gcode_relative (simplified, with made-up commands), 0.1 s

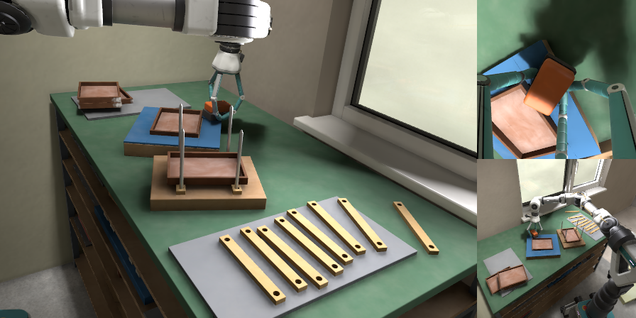R 445 -624 857, 6 8 -99, -90 -42 -9, 37, tips 0 -40 198, 6 17 194, -6 17 194. Base. Camera -721 -491 1290, 88 -16 -44, -13 -99 8

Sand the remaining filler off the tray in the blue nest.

G91 G1 X6.1 Y-0.4 Z1.0 A0.0 B-0.4 C-0.1 S22.4
M100 (base) 0.3 0.1 0.1
